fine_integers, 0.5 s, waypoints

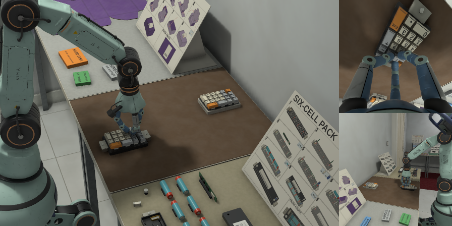R 308 -51 47, 0 -1 -100, -2 100 -1, 12, tips 0 -12 146, 13 6 147, -14 7 146. Base. Camera -119 -1418 1199, 30 74 -61, 93 -37 1
30822,-5110,4665,-362,31365,-160,1194,0,-1201,14555,1330,634,14663,-1360,671,14640,0,0,0

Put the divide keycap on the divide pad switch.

30844,-5105,4631,-365,31365,-161,2285,0,-1738,14592,1802,930,14677,-1833,982,14657,-12,0,0
